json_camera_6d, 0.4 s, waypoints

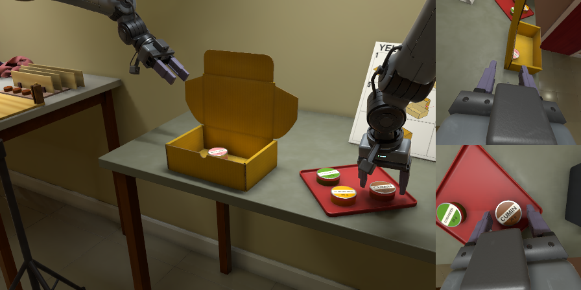R 367 85 981, 21 74 64, 87 15 -46, 72. L -116 -196 1267, 67 70 -25, -57 28 -77, 48. Base. Camera 532, -5 -91 -41
{"right": {"position": [0.367, 0.085, 0.981], "rotation": [0.436, -0.660, 0.612, 0.875, 0.149, -0.461], "gripper": 0.072}, "left": {"position": [-0.116, -0.196, 1.267], "rotation": [0.471, -0.660, -0.585, -0.572, 0.277, -0.772], "gripper": 0.048}, "base": [0.000, 0.000, 0.000]}

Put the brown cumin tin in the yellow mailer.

{"right": {"position": [0.368, 0.094, 0.985], "rotation": [0.436, -0.660, 0.612, 0.874, 0.149, -0.462], "gripper": 0.062}, "left": {"position": [-0.115, -0.196, 1.267], "rotation": [0.470, -0.661, -0.585, -0.572, 0.277, -0.772], "gripper": 0.048}, "base": [0.000, 0.000, 0.000]}
